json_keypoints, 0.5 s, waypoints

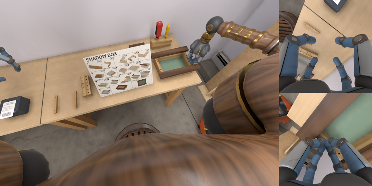R 555 -576 87, 0 -1 -100, 100 1 0, 4, tips 0 -13 179, 8 0 176, 0 11 179, -9 -1 175. L 597 559 304, 0 0 -100, 16 99 0, 85, tips 0 53 179, 53 0 179, 1 -52 178, -52 0 178. Base. Camera 94 -16 742, 41 -11 -91, -26 -97 0
{"right": {"points": [555.0, -575.5, 206.8, 542.8, -576.3, 86.9, 566.5, -576.0, 86.8], "thumb": [0.0, -12.5, 178.7], "index": [8.4, 0.0, 175.8], "middle": [-0.4, 10.7, 178.8], "ring": [-8.8, -0.6, 175.2]}, "left": {"points": [596.8, 559.3, 424.0, 605.0, 611.2, 303.9, 588.1, 507.3, 304.0], "thumb": [0.0, 52.6, 178.5], "index": [52.7, 0.0, 178.6], "middle": [0.6, -52.2, 178.3], "ring": [-52.4, 0.1, 178.1]}, "base": [0.0, 0.0, 0.000]}

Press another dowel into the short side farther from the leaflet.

{"right": {"points": [554.5, -574.8, 212.7, 540.0, -575.3, 92.7, 568.7, -574.9, 92.7], "thumb": [0.0, -13.5, 178.7], "index": [13.4, 0.0, 179.1], "middle": [-0.4, 14.0, 179.0], "ring": [-13.2, 0.4, 178.2]}, "left": {"points": [596.1, 559.4, 424.1, 604.3, 611.3, 304.1, 587.5, 507.3, 304.2], "thumb": [0.0, 52.7, 178.5], "index": [53.1, -0.4, 178.6], "middle": [1.2, -52.3, 178.2], "ring": [-52.2, 0.0, 178.1]}}
